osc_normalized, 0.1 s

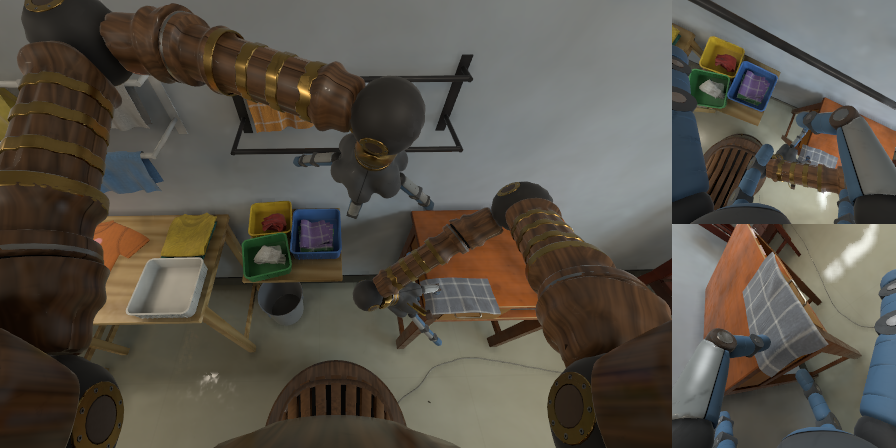R 426 -303 -5, 22 -77 -60, -1 62 -79, 60, tips 0 -40 179, 146 0 157, 0 40 179, -144 0 160. L 511 -58 439, 47 0 -88, 83 -33 45, 54, tips 0 37 179, 146 0 158, 0 -37 179, -146 0 158. Base. Head 0 55. Camera 110 -1 859, 58 0 -82, 0 -100 0

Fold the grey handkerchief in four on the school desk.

[0.003, -0.045, -0.003, 0.000, 0.000, 0.000, 0.39, 0.000, 0.000, 0.000, 0.000, 0.000, 0.000, 0.000, 0.000, 0.000, 0.000, 0.000, 0.000, 0.000, 0.000, 0.000, 0.000, 0.000, 0.000, 0.44, 0.000, 0.000, 0.000, 0.000, 0.000, 0.000, 0.000, 0.000, 0.000, 0.000, 0.000, 0.000, 0.000, 0.000, 0.000, 0.000, 0.000]
